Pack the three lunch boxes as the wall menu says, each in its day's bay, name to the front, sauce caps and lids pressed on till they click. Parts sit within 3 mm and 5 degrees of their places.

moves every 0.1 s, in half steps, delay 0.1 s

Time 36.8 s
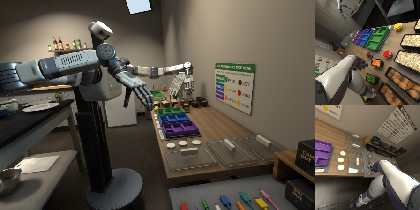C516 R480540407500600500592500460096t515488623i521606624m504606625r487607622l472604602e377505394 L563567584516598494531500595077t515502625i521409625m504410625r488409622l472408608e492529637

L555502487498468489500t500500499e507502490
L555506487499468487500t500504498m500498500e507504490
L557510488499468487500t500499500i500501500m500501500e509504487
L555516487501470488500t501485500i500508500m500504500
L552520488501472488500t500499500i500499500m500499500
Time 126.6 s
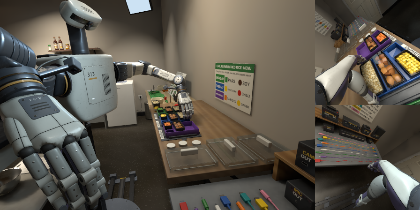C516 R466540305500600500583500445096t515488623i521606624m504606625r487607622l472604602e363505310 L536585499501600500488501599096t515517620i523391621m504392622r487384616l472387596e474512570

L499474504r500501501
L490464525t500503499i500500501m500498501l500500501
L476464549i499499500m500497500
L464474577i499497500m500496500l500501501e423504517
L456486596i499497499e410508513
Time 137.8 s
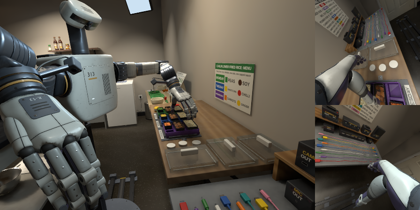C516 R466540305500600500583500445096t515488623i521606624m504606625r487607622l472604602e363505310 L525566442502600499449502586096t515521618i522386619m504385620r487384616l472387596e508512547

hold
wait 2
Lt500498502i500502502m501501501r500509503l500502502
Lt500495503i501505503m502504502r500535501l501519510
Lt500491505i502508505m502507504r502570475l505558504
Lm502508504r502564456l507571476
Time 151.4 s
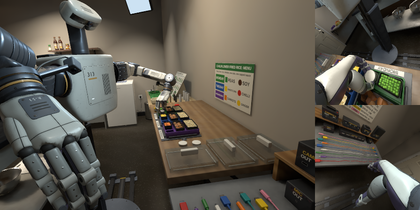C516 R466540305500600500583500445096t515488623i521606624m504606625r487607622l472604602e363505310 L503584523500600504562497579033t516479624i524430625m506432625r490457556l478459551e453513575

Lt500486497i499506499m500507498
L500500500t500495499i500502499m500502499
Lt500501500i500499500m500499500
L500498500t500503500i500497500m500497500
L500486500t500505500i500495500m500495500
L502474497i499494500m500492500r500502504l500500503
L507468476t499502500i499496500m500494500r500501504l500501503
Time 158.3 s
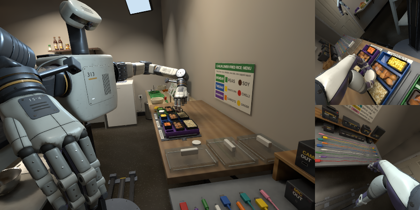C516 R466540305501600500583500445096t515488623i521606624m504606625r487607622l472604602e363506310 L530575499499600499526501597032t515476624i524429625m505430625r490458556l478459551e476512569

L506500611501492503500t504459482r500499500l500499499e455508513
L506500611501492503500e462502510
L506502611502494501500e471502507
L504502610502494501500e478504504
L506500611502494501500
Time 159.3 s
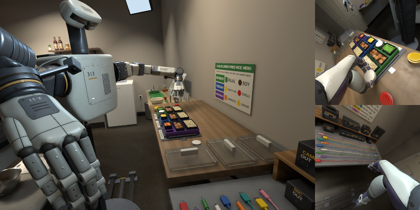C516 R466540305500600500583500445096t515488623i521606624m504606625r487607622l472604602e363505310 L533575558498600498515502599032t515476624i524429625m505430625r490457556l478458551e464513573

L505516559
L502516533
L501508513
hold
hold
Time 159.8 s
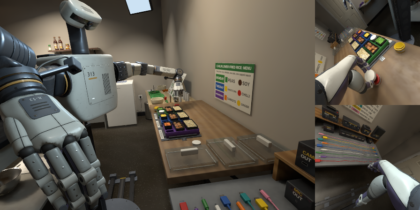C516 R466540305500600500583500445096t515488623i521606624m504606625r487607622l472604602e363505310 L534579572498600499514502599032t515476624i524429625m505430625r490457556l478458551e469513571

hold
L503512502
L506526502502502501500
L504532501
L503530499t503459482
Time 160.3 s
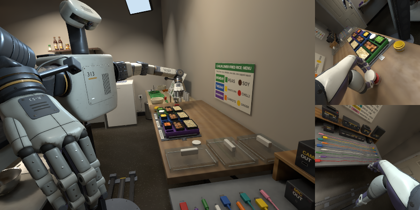C516 R466540305500600500583500445096t515488623i521606624m504606625r487607622l472604602e363505310 L535581572498600499515501599032t515476624i524429625m505430625r490457556l478458551e471513571

L500526500
L499524502
L500522500
L501530503
L501530503t506457481i498522493m500521491
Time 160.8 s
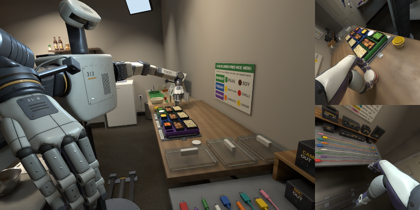C516 R466540305501600500583500445096t515488623i521606624m504606625r487607622l472604602e363505310 L535586572498600500515501599032t514477624i523429625m505430625r490457556l478458551e473513570

L502524504
L502508504
L502492504
L501480503499500502500
L500470500
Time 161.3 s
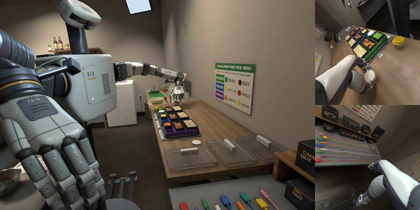C516 R466540305500600500583500445096t515488623i521606624m504606625r487607622l472604602e363505310 L535586572498600500515501599032t514477624i525430625m505431624r490457556l478458551e473513570

L498462499
L498462499
L500476500
hold
hold
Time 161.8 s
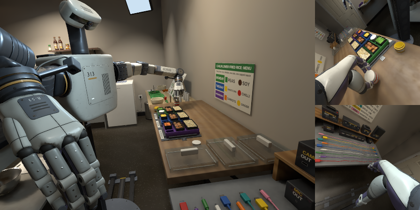C516 R466540305501600500583500445096t515488623i521606624m504606625r487607622l472604602e363505310 L535578572497600499515501599032t514477624i525430625m505431624r490457556l478458551e470513571

L500500500
hold
L500496500t506460483i497519494m500519492
L499484494t504466488i497516496m500516495e492508502
L496470485500502500500t504471491i497514497m500513496
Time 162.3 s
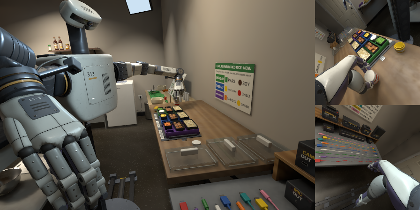C516 R466540305500600500583500445096t515488623i521606624m504606625r487607622l472604602e363505310 L535577572497600499515501599032t514477624i525430625m505431624r490457556l478458551e470512571

L487460459500504500500t503474492i498512497m500512496
L479458435500508500500t503477494i498512497m500512496
L473468413500514500500t502478494i499511497m500511496
L471480402500518500500t502479495m500510497
L468492398499520502500t502480495i499509498
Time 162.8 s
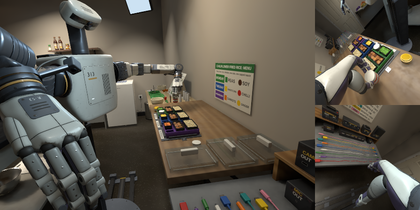C516 R466540305500600500583500445096t515488623i521606624m504606625r487607622l472604602e363505310 L529568554498600500524500597033t515478624i524430625m505430625r490457556l478458551e461514573

L468496398497520501500m500509497e484506501
L470500396497520501500t501481495e494506501
L468500398497520501500t501481496e506502499
L467500397499522502500e514502497
L470498396499522502500i499508498m500508497
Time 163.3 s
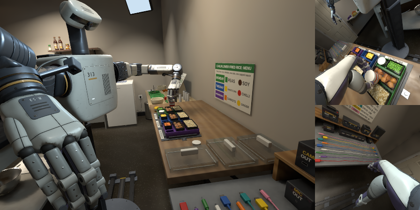C516 R466540305500600500583500445096t515488623i521606624m504606625r487607622l472604602e363505310 L521568530497600500541501591034t514478624i524429625m505430625r490457556l478458551e459514574

L470500396497522501500
L468502398497520501500t501482496
L468504398497520501500
L470508399499518502500
L472516403500514500500
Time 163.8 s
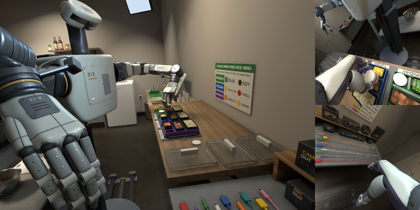C516 R466540305500600500583500445096t515488623i521606624m504606625r487607622l472604602e363505310 L513568503497600501557501582034t514478624i524429625m505430625r490457556l478458551e468513572

L474522414498510499500
L482528441
L489528466
L496518488
L499506497
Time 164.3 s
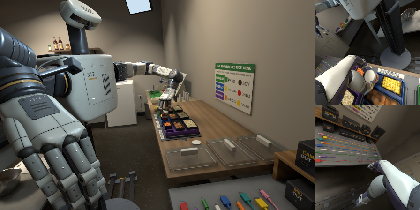C516 R466540305500600500583500445096t515488623i521606624m504606625r487607622l472604602e363505310 L507574487497600501562501578034t514478624i524429625m505430625r490457556l478458551e480512567

L500502500
hold
hold
L500516500501500503500
L500530500
L500538500501500503500
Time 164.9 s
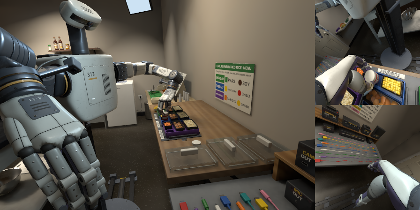C516 R466540305500600500583500445096t515488623i521606624m504606625r487607622l472604602e363505310 L507576487497600501562502578034t514478624i524429625m505430625r490457556l478458551e481512567

L502536501499500502500
L499528502
L500516500
L500508500
hold
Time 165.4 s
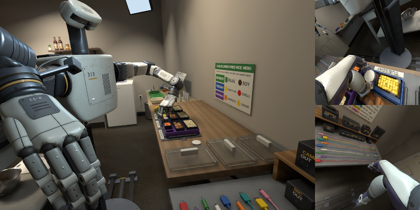C516 R466540305500600500583500445096t515488623i521606624m504606625r487607622l472604602e363505310 L507584487495600500562503578034t514478624i524429625m505430625r490457556l478458551e483513566

hold
Lt500491499i500504500m500504499
L500500500t501500500i500501500m500501500
L500498500t500502500i500498500m500498500
L502496501t500504500i500496500m500496500
L500486500t500504500i500495500m500495500
L502476497
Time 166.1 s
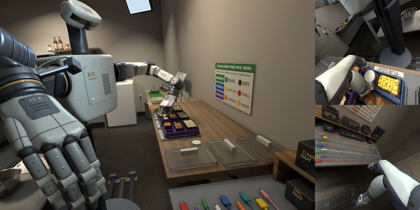C516 R466540305500600500583500445096t515488623i521606624m504606625r487607622l472604602e363505310 L507584487495600500562503578040t514481625i524426625m505427625r490457556l478458551e482513566

L514474473500502500500r500501502l500502504
L529478447500504500500m501499500r500502506l500501503
L545486421500508500500t501500500r500501504l501502506e588494449
L555494407501510498500r500501503l501501503e604492431
L557498401499514497500m500499500r500500502e606492417
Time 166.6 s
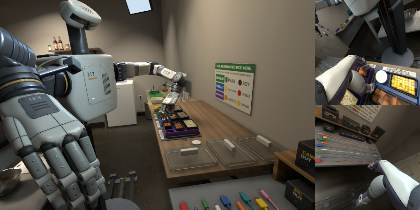C516 R466540305500600500583500445096t515488623i521606624m504606625r487607622l472604602e363505310 L512578477495600500564503576045t514484625i524423625m506424625r490459561l478459554e493512560

L555500402499514497500t500499500l500500502e593496411
L557498401498516496500r500500502e586496404
L554500401498516496500r500500502e575498401
L555504399498514496500r500500502l500500502
L555508402499514497500r500500502
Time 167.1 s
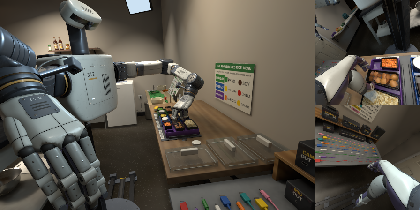C516 R466540305500600500583500445096t515488623i521606624m504606625r487607622l472604602e363505310 L527578450498600501574501567045t515483625i524423625m506423625r490459563l478460558e517511535

L553514405499512497500
L546522415499510497500r500501501l501501501e534512405
Re500500500 L534528441r500501501
L521530466498502499500
L509520487
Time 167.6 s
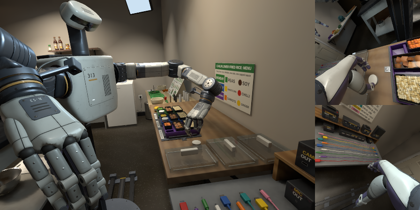C516 R466540305500600500583500445096t515488623i521606624m504606625r487607622l472604602e363506310 L540583427499600501581500559045t515483625i524423625m506423625r490460566l479461560e528514509

hold
hold
hold
L500512500t500504500i499496500m500497500
L500526500499500497500
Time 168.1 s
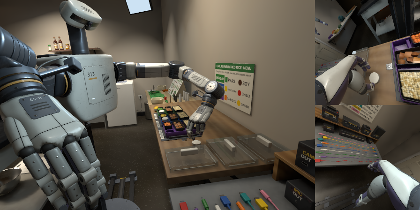C516 R466540305500600500583500445096t515488623i521606624m504606625r487607622l472604602e363505310 L541585426499600500581501559045t515483625i524423625m506423625r490460566l479461560e529515506

L500534500t500503500m500497500
L500534500i500499500
L500526500
L498516499
hold
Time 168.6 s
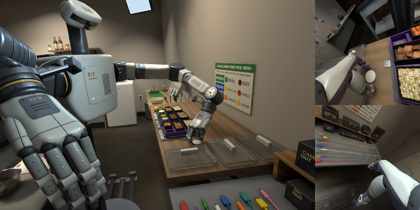C516 R466540305500600500583500445096t515488623i521606624m504606625r487607622l472604602e363505310 L541593426500600500581500559052t515486625i523420625m506420625r490460566l479461560e528519506

L500502500
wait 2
Lt500495500i500505500m500505500
hold
Lt500495500i500505500m500505500
Lt500495500i500505500m500505500
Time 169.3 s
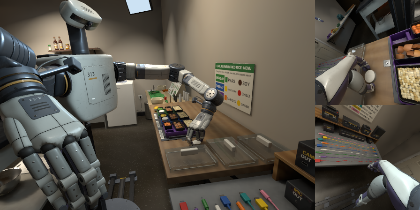C516 R466540305500600500583500445096t515488623i521606624m504606625r487607622l472604602e363505310 L541594425500600500581500559045t515483625i523423625m506423625r490460566l479461560e528520505

Lt500496500i500505500m500505500
Lt500496500i500505500m500505500
Lt500500499i500501500m500505500
Lt500498500i500501500m500501500
Lt501481496i499509498m500507498r500499499l500499498
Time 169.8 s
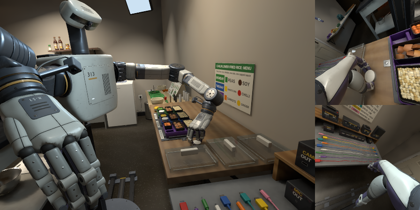C516 R466540305500600500583500445096t515488623i521606624m504606625r487607622l472604602e363505310 L541594425500600500581500559037t515480625i524428626m506429625r490460566l479461560e528520505

Lt503464488i498517495m499514494r500500497l500500497
L500498500t505455481i498523493m499520491l501500497
L500486500t505457482r500500497l501500497
L499468502t505457481i497524492m500522491r500500497
L496446512500498500500l500500498
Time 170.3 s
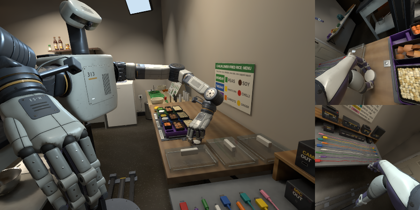C516 R466540305500600500583500445096t515488623i521606624m504606625r487607622l472604602e363505310 L541593425500600500581500559032t515476624i525429625m505430625r490460563l479461557e528519506

L489430526r500500497l500500498
L479434556e483460566
Re500500500 L470450582500498500500r500499497l500499498e472466586
L466470598502496501500e460478596
L465484600501494503500
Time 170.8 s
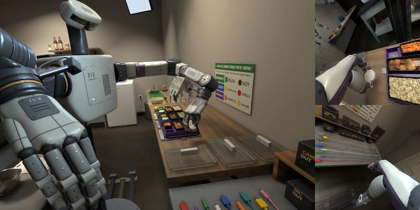C516 R466540305500600500583500445096t515488623i521606624m504606625r487607622l472604602e363506310 L537578436501600500580499560032t515476624i524429625m506430625r490460559l479461554e525511520

L464494601501494503500r500499498l500499498
L463498603502494501500
L463500603502494501500
L463500603501492503500r499499499l500499499
L463500603501492503500
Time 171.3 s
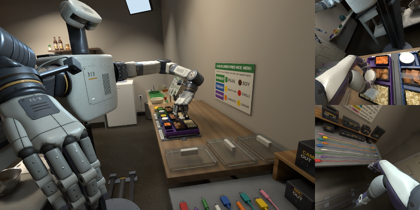C516 R466540305501600500583500445096t515488623i521606624m504606625r487607622l472604602e363505310 L528575464500600500576500565032t515476624i524429625m506430625r490459556l478459551e510511545

L463500603502494501500
L464500601502494501500
L464500601502494501500
L464500601502494501500
L463500603502494501500
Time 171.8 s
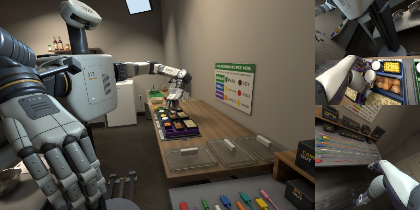C516 R466540305501600500583500445096t515488623i521606624m504606625r487607622l472604602e363505310 L517575494500600500571500570032t515476624i524429625m506430625r490458556l478458551e481512567

L463500603501492503500e401510534
Re500498500 L463500603501492503500e403512528
L464500601502494501500e409510520
L465502600502494501500
L463502603502494501500
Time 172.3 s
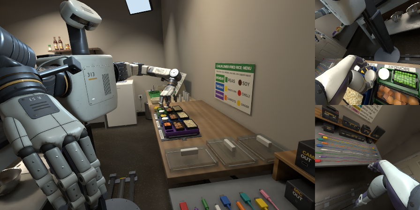C516 R466540305501600500583500445096t515488623i521606624m504606625r487607622l472604602e363505310 L509575519499600500567501574032t515476624i524429625m506430625r490458556l478458551e460514574

L463500603502494501500
L463500603502494501500
L464504601502496501500e441504498
L466506598502498501500e455490498
L470510589502498501500e474478499
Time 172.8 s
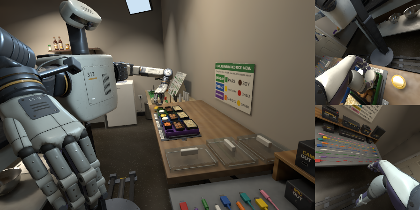C516 R466540305501600500583500445096t515488623i521606624m504606625r487607622l472604602e363505310 L499576546498600500563501578032t515476624i524429625m506430625r490458556l478458551e441514575

L478514567e484480499
L487516544
L494512520
L498506506500500500500
hold
